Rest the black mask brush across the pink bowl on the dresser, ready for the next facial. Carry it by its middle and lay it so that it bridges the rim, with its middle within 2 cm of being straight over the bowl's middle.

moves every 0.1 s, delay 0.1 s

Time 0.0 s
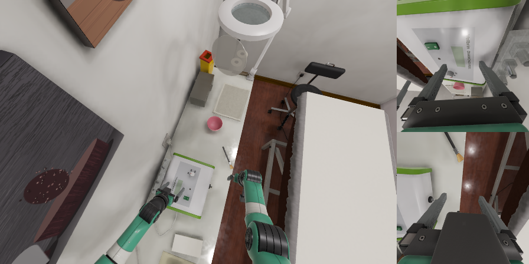C569 R549719259500600500595500469080e539615217 L466718254526588541407512534080e424628186

hold
L500495500
L500486500
L500479500
L500477500
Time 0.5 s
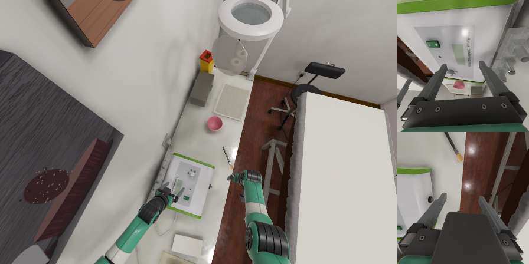C569 R549719259500600500595500469080e539615217 L466714254526588541407512533080e423628184

L500482500
L500490500
hold
hold
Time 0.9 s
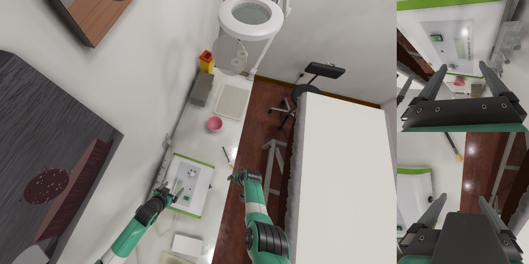C569 R549719259500600500595500469080e539615217 L466709254526588541407512533080e421627183

hold
B501499497
B504497491
B508495481
B513492471
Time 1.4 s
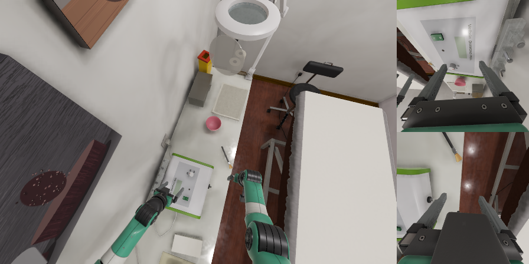C569 R549719259500600500595500469080e539615217 L466709254526588541407512533080e421627183

B517488462
B520485453
B523483445
B526481438
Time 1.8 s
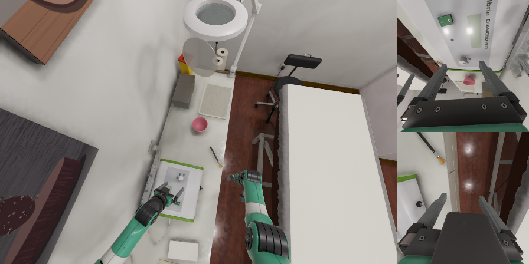C569 R549719259500600500595500469080e537615217 L466709254526588541407512533080e420627180

B529479432
B531477426
B533475421
B534474418
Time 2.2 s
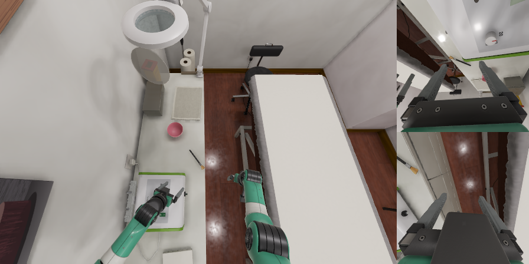C569 R549719259500600500595500469080e537615217 L466709254526588541407512534080e420627179

B535473416
B535473415
B535473415
B535473417
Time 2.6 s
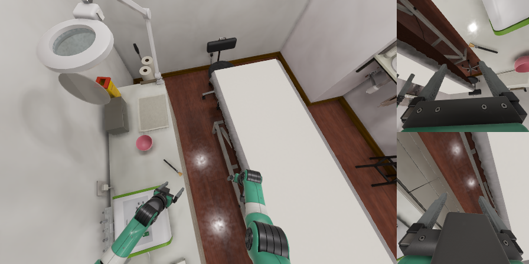C569 R549719259500600500595500469080e539615217 L466709254526588541407512533080e421627183

B534474419
B533475423
B530477427
B528479433
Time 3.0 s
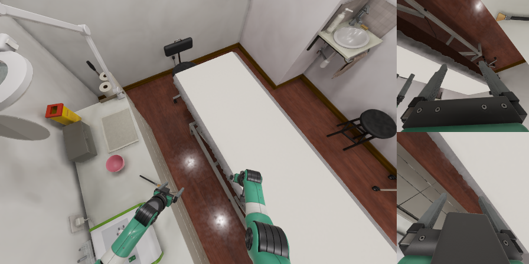C569 R549719259500600500595500469080e539615217 L466709254526588541407512533080e421627183

B525482439
B523484447
B519486455
B516489464
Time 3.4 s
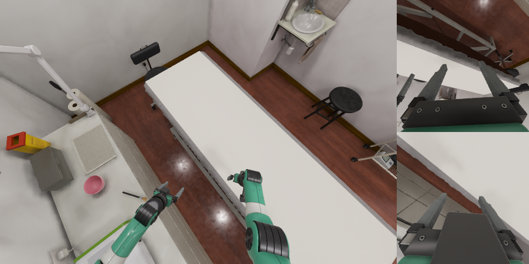C569 R549719259500600500595500469080e538615217 L466709254526588541407512533080e421627181

B512492473
B507495482
hold
hold
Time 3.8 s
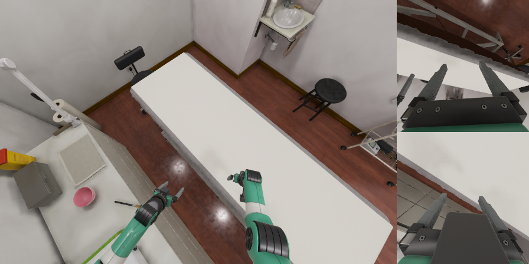C569 R549719259500600500595500469080e539615217 L466709254526588541407512533080e421627183

hold
hold
hold
L490501497500504504496
L480501493500508508492
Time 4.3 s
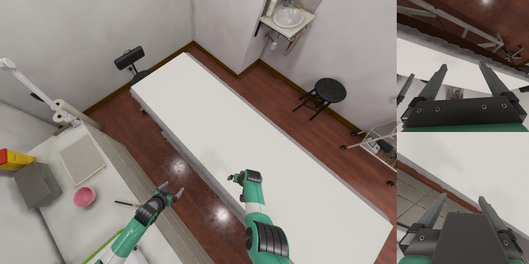C569 R549719259500600500595500469080e539615217 L466709254526588541407512534080e421627182

L471502490500512512500
L468502489500515514493
L466502489500516515500
L466502489501516516495
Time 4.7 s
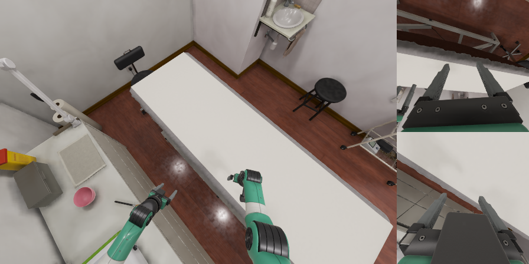C569 R549719259500600500595500469080e539615217 L454710250518591537414496551067e424626177

L465502489501516516500
L466501490501516516496
L466501489500516515500
L466501490499516516495
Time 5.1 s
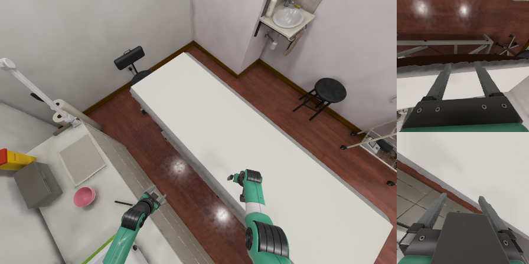C569 R549719259500600500595500469080e539615217 L443710246508593535426482565058e428624171

L466502489498516516500
L466502490497516516496
L467502489495516515500
L467502489494515515495
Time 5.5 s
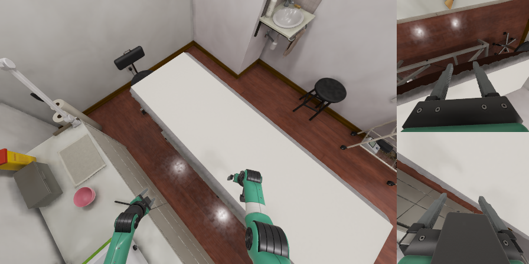C569 R549719259500600500595500469080e539615217 L431711242497595532446471579049e436623169

L467502489494515515500
L466502489493515515496
L467502488492515515500
L467502489492515515500
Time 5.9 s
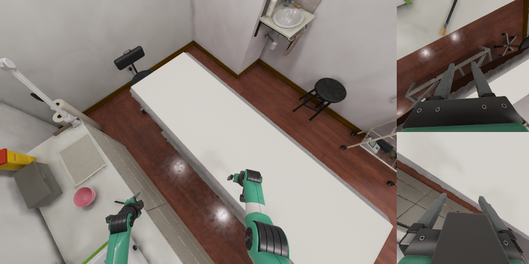C569 R549719259500600500595500469080e539615217 L417712238483595526470470591040e442623171

L467502489491516514500
L467502489491516514500
L467502489490515513500
L468503488489515513500
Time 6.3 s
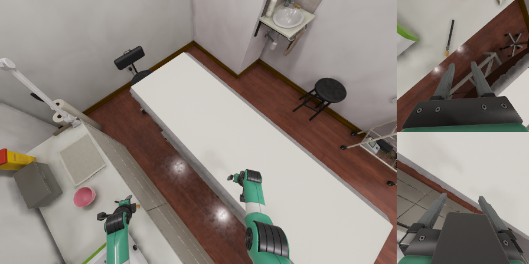C569 R549719259500600500595500469080e539615217 L407712234473594520491477597040e447624175

L467503489488515512500
L467504488488514511500
L469505488489511508500
L472506490492508505500
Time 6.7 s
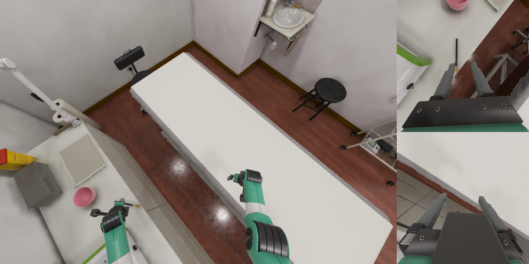C569 R549719259500600500595500469080e539615217 L395714230462592513512491599040e450626182

L482505493
L491502497498501501500
hold
hold
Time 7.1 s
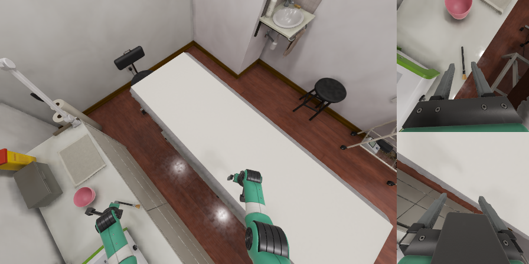C569 R549719259500600500595500469080e539615217 L389715228460591510517497598040e450627185

hold
L500501500
R500504500e500504500 L500504500e500504500
R500511500e500511500 L500511500e500511500
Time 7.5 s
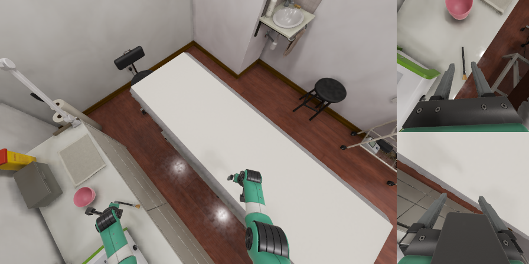C569 R549719259500600500595500469080e539615217 L389715228460591509517497599040e450627185

R500520500e501516504 L500520500e500519500
R500527500e503512513 L500527500e499524501
R500531501e503516512 L500531500e498526502
R500530501e501521506 L500529500e499527501
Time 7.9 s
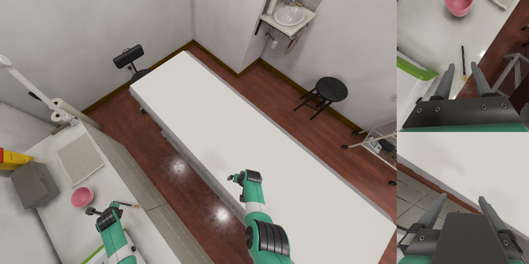C569 R549720259500600500595500469080e540613220 L389716228460591509517497599040e449628186

R500529500e500526500 L500527500e500526500
R500528501e500527499 L500527500e500526500
R500528501e500526500 L500527500e500526500
R500527501e500526500 L500526500e500526500
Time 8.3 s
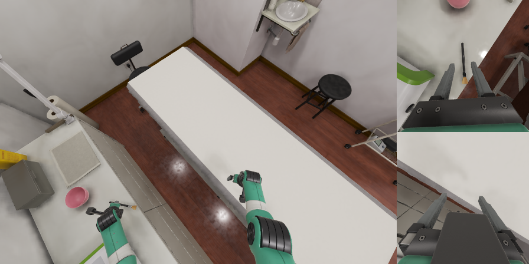C569 R549720259500600501595500469080e540612220 L389717228460591509517497599040e449627186

R501525501e500526500 L500524500e501525499
R501519501e497536486 L501519500e502523497
R500511501e497527486 Le502514498
L500503500
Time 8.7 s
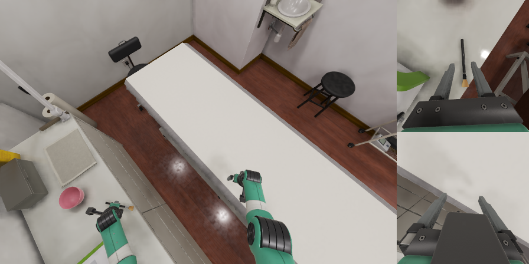C569 R549719259500600500595500469080e539615217 L389716228460591509517497599040e450627185

hold
hold
hold
hold
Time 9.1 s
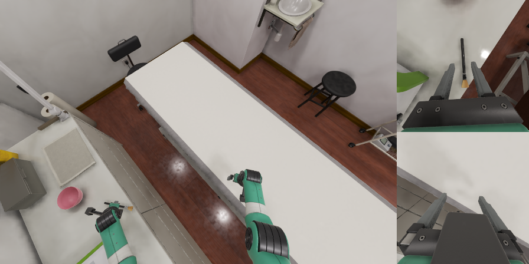C569 R549719259500600500595500469080e539615217 L389715228460591509517497599040e450627185

L497506501499501499497
L494513502
L492521502498501498500
L494526502497501498500
L496525501
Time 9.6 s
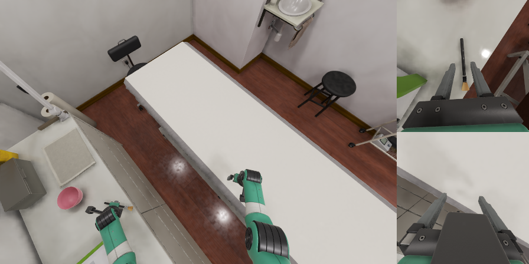C569 R549719259500600500595500469080e539615217 L387721229462592508518499598037e446629191

L498520501499500499500
L499512500
hold
L500502500
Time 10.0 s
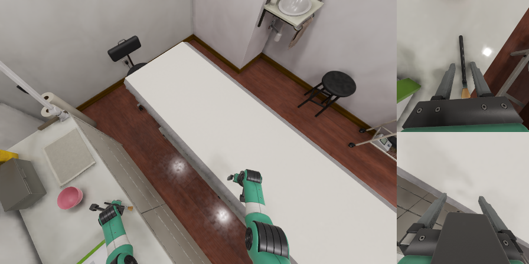C569 R549719259500600500595500469080e539615217 L386727229463593507518500598037e442630194

hold
L500500500500500500463
hold
hold
hold
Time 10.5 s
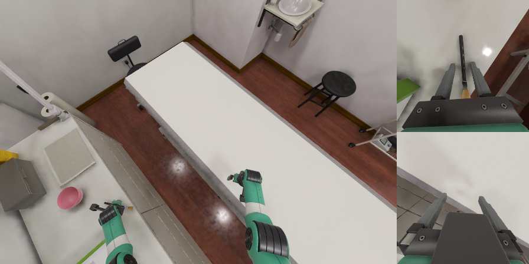C569 R549719259500600500595500469080e539615217 L386727229463593507518500598029e442630194

hold
hold
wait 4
L497490501
L492480502
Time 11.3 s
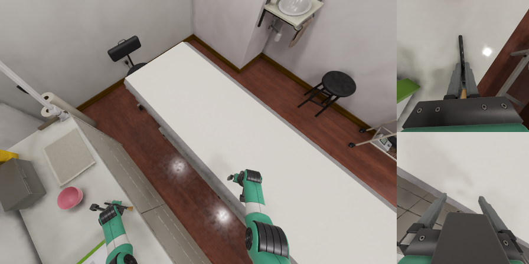C569 R549719259500600500595500469080e539615217 L386727229463593507518500598009e443630194

L479470504501498501500
L465466506502496503500
R500500500 L451467509503494505500
L444472510504493506500
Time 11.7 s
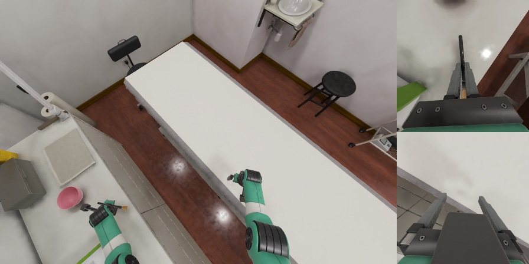C569 R549719259500600500595500469080e539615217 L375715231460591508514498599009e443630195

L441478511503493506500
L440483511502493504500
L439487511501493502500
L439490510500493501500
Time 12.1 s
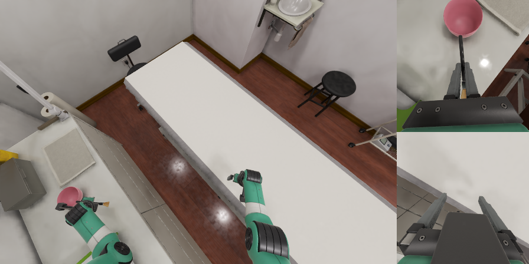C569 R549719259500600500595500469080e539615217 L355709235455589507507496600009e430631204

L440494510499493499500
L444497510498494496500
L453500508497495493500
L465502506496497493500
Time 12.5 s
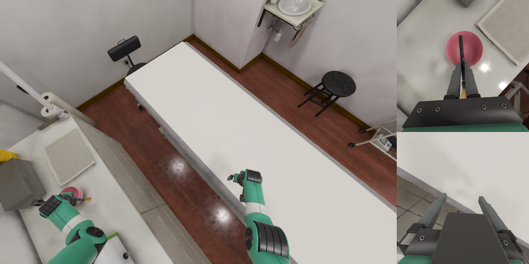C569 R549719259500600500595500469080e539615217 L334707238457590502498497600009e407625215

L481502503497499495500
hold
L500501499500500499500
hold
